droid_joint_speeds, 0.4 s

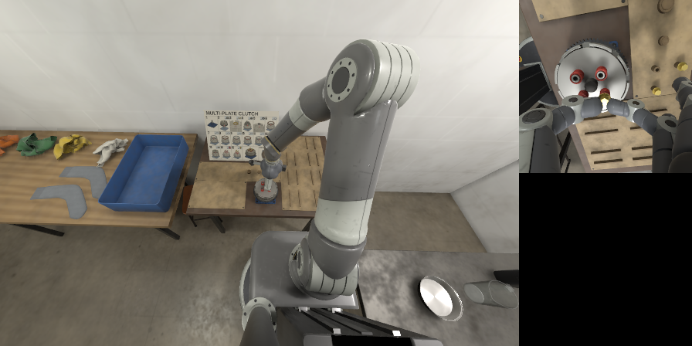R joints 5 30 24 128 -34 31 43, 457 118 112, 0 0 -100, 98 -20 0, 4, tips 0 -16 158, 30 101 173, 0 12 161, -30 100 174. Torso joints 844. Camera 10 159 874, 55 1 -84, 3 -100 0

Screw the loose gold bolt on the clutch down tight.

[-0.39, -0.06, -0.45, 0.02, 0.52, -0.10, 1.66, 1.00, 0.000, 0.000, 0.000, 0.000, 0.000, 0.000, 0.000, 0.000, 0.000, 0.000, 0.000, 0.000, 0.002]
